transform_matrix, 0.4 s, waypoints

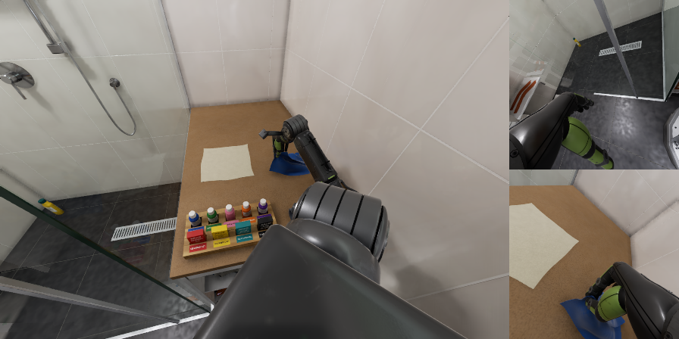R 324 -607 927, 0 -1 -100, 71 -70 0, 0, tips 16 35 123, 22 46 124, 7 45 124, -13 47 122, -27 49 109. L 280 320 724, -17 1 -99, -99 0 17, 96, tips 15 12 123, 21 -106 124, 4 -106 125, -13 -107 122, -28 -104 102. Base. Head -55 45. Camera 66 -68 1415, 41 -58 -71, -82 -57 0
right matrix: 0.700 0.714 -0.002 0.324 0.714 -0.700 -0.007 -0.607 -0.007 0.004 -1.000 0.927; gripper: 0.000; thumb: 0.016 0.035 0.123; index: 0.022 0.046 0.124; middle: 0.007 0.045 0.124; ring: -0.013 0.047 0.122; little: -0.027 0.049 0.109
left matrix: -0.001 -0.985 -0.172 0.280 -1.000 0.000 0.006 0.320 -0.006 0.172 -0.985 0.724; gripper: 0.096; thumb: 0.015 0.012 0.123; index: 0.021 -0.106 0.124; middle: 0.004 -0.106 0.125; ring: -0.013 -0.107 0.122; little: -0.028 -0.104 0.102
base: 0.000 0.000 0.000
head: -0.959 0.786

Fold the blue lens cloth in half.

right matrix: 0.705 0.709 -0.009 0.297 0.709 -0.705 -0.003 -0.582 -0.008 -0.004 -1.000 0.953; thumb: 0.019 0.063 0.110; index: 0.018 0.029 0.116; middle: 0.005 0.038 0.120
left matrix: -0.001 -0.985 -0.172 0.280 -1.000 0.000 0.004 0.320 -0.004 0.172 -0.985 0.724
base: 0.000 0.001 0.000
